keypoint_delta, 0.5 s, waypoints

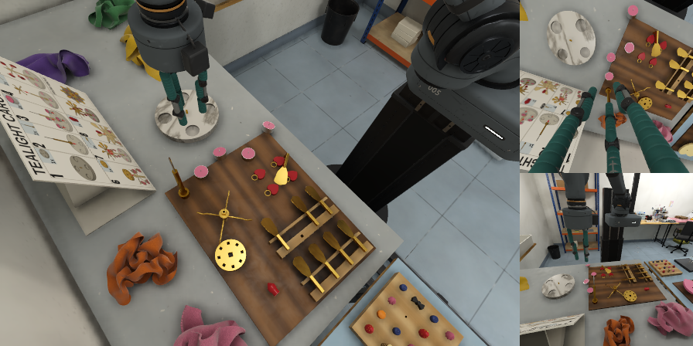R -109 443 366, 1 100 1, 97 -1 23, 40. Base. Camera 700, 7 89 45, 100 -8 0

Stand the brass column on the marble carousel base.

R465518421503500485493500511
